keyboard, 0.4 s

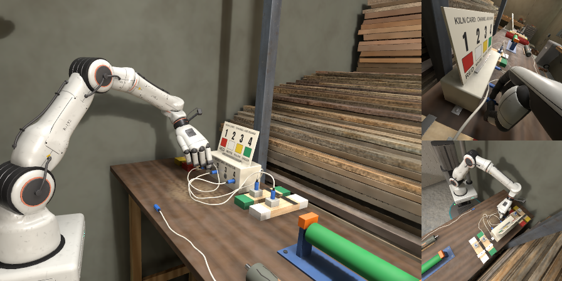R -11 405 1161, 22 97 13, 51 0 -86, 0, tips 26 51 155, 26 79 157, 9 64 89, -14 62 80, -31 59 73. Base. Camera 443, 1 24 97, 100 -5 0

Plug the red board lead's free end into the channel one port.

> d6 w3
